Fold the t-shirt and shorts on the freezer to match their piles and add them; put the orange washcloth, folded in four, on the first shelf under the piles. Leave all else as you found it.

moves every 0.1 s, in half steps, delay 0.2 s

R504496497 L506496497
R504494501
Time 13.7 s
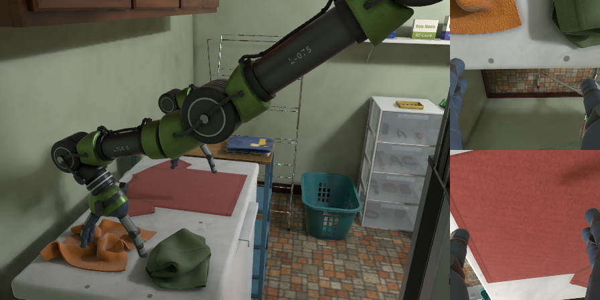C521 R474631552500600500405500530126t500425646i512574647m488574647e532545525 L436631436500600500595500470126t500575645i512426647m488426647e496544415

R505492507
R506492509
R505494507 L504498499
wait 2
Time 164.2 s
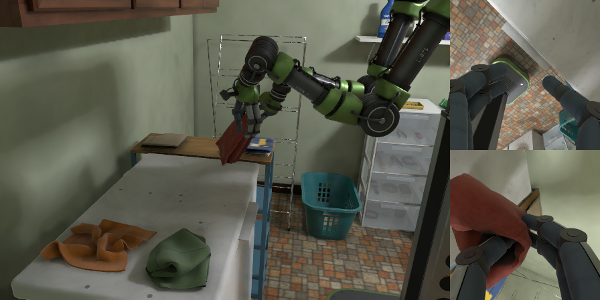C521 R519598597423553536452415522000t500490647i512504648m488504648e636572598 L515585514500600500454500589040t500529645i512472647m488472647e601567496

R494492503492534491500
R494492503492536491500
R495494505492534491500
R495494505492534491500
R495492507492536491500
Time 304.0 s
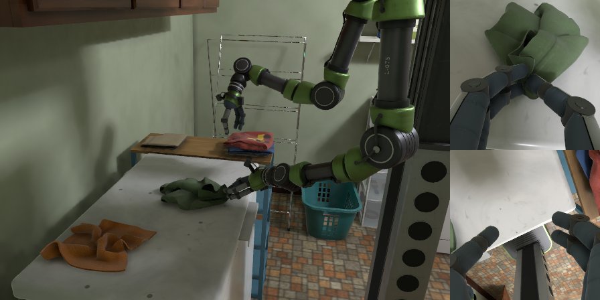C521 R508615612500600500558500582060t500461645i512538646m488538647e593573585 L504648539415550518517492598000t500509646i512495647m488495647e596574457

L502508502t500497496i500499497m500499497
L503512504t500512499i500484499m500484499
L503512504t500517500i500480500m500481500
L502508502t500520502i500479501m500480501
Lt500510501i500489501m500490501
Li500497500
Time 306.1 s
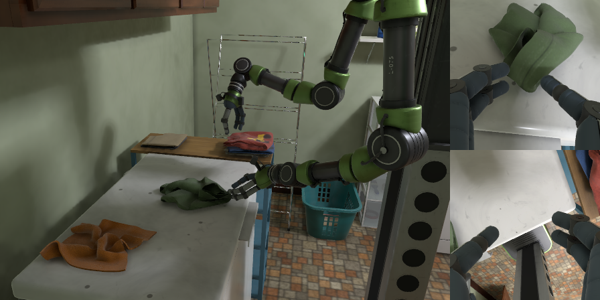C521 R509615612500600500558500582060t500461645i512538646m488538647e593573585 L510645537415550518517493598035t500527645i512474647m488475647e599573451

L502498500
hold
hold
hold
hold
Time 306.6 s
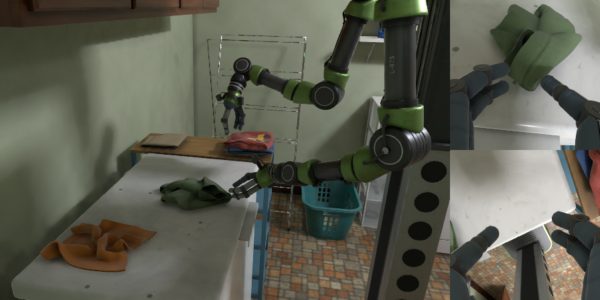C521 R508615612500600500558500582060t500461645i512538646m488538647e593573585 L510644537415550518517492598035t500527645i512474647m488475647e599572451

hold
R499500494500502500500t500503500i500497500m500497500 L493486507506500501500t500502500i500498500m500497500
R496502487502504498500t500505500i500490500m500495500 L482470517512500502500
R492506475504506497500i500494500m500495500 L466446530523500504500t500502500
R489508467503506495500t500505500i500495500m500495500 L455430538530500507500m500499500
R488510463503508495500t500505500i500496500m500495500 L450420545532502507500
R485510460505508495500t500505500m500495500 L451416546532506507500
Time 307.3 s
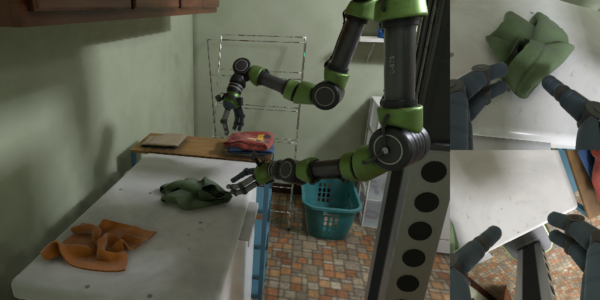C521 R507616610502600501560498580051t500465645i512532647m488534647e593573584 L506638541415547522517484597039t500529646i512473647m488472647e599573453

R485512458505510495500t500504499m500497499 L453414548531510505500
R483512456505510495500t500502500m500498500 L455412550531514505500
R482512454505510495500t500504499i500496499m500496499 L457412549531518503500
R482514450505510495500t500500501i500499500m500499500 L460414551529524501500
R479516445507512495500 L462418551524528496500
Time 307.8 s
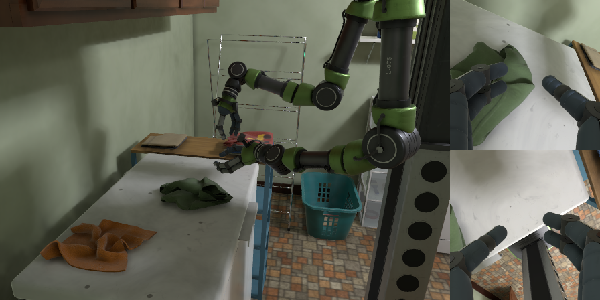C521 R504619601506600504565493576041t500471645i512528647m488529646e592573582 L496620552415536538524463590040t500529646i512472647m488472647e596574459

R478516441507514493500i500501500 L464426550517534493500
R476516439507514493500i500501500 L468440542508536489500
R476516439507514493500 L473458531502536486500
R476516441505512495500 L476478516493534481500
R479516445505512495500 L478494504486530478500
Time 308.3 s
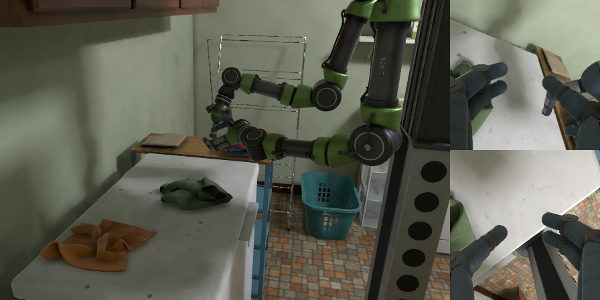C521 R498623588513599509572485568040t500471646i512528646m488527646e589572580 L487603563430533563542449575040t500529646i512472647m488472647e588575467

R481514448505512495500 L480508491480526475500
R482512450505512495500 L483516482475522474500t500504501
R484510450507510495500 L486526474473518472500t500510502
R482506452509508494500 L487532468471512472500t500514503
R480504455509506494500 L487540460469508473500t500517504
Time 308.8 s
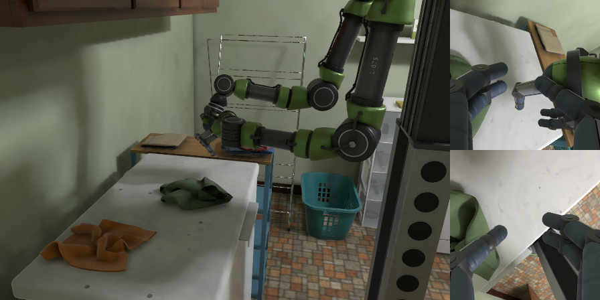C521 R495627579518598509577480561040t500471646i512528646m488527646e584571577 L482604562448551569547450573029t500518643i512472647m488472647e579575472

R478500455509506494500 L488544453467504471500t500519504
R481500457509504494500 L487542447465502471500t500519504
R481500460510504496500 L488538441465498473500t500518503
R488506463508504497500 L486532437466496475500t500514502
R489508467508506497500 L485530432468492475500
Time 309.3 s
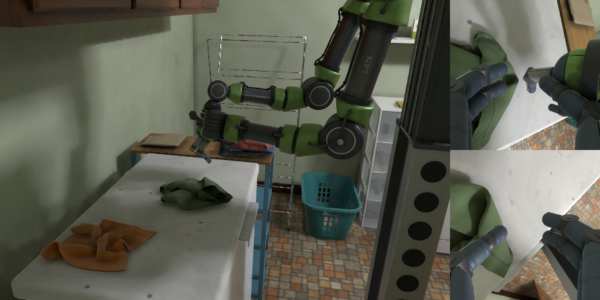C521 R491629570522597512580475555040t500471646i512528646m488527646e579570575 L479612551465575556541458581042t500531646i512472647m488472647e572574474

R491508471506506497500 L486526427468490475500t500495500
R492508473506506497500 L488522425470488475500t500490499
R490506473504506497500 L489520423470486475500t500489499
R492506473503506495500 L489518423470484475500
R490506475501506496500 L491514420470482477500t500497499
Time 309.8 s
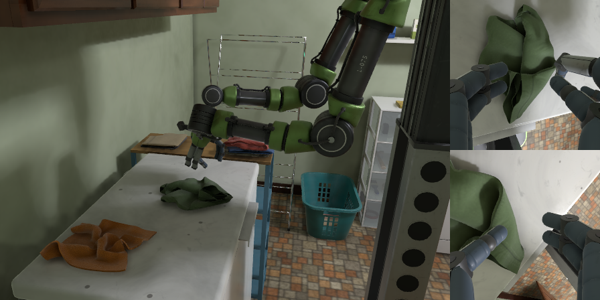C521 R488631563526595515581470550040t500471646i512528646m488527646e574568572 L476619534478591535529472592045t500534647i512472647m488472647e566572474

R492506475502506498500 L493510420470482477500
R492508475502506498500 L495506420470480478500
R492506477504506497500 L498504423470480478500
R493504481 L500502435475482482500
R498502486 L498502450482486487500
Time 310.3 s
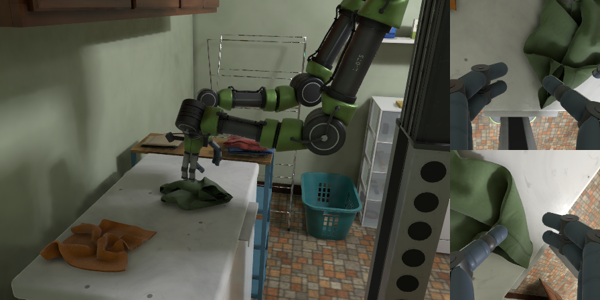C521 R486632557529594515583467546040t500471646i512528646m488527646e569565569 L474622516493599512512489599040t500529645i512472647m488472647e561571474

R499500492500502500500 L501502469489492492500
hold
hold
hold
hold
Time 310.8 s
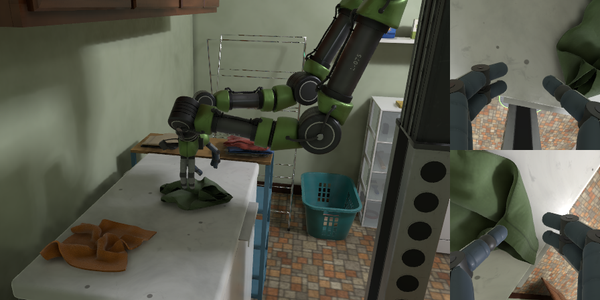C521 R485633555530594516583466544040t500471646i512528646m488527646e568565568 L474623507500600500503500600040t500529645i512472647m488472647e559571473

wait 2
R502500502 L500498502
hold
L503498504
hold
R502498502
hold
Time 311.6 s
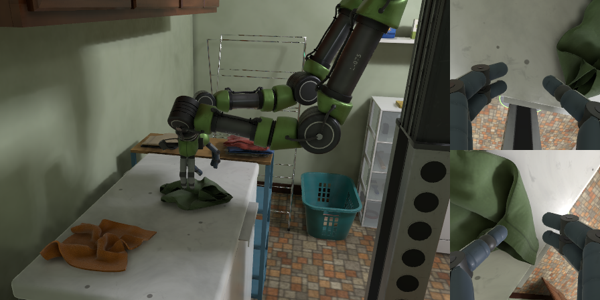C521 R485633555530594516583466544040t500471646i512528646m488527646e568565569 L474623508500600500504500600040t500529645i512472647m488472647e558571473

R502500502
R502506500
R502514500
R502524500
R502534502
R502540502
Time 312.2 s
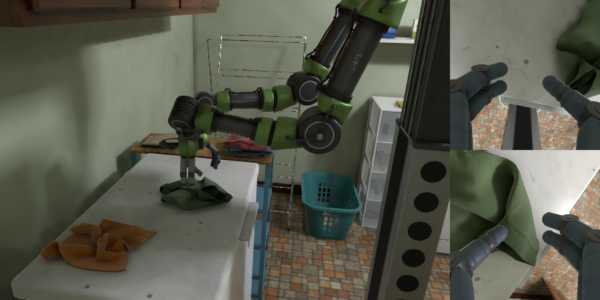C521 R485635555530594516583466544040t500471646i512528646m488527646e567564568 L474623508500600500504500600040t500529645i512472647m488472647e558571473

R502542502
R502540500
R502538500
R502532500
R504526499
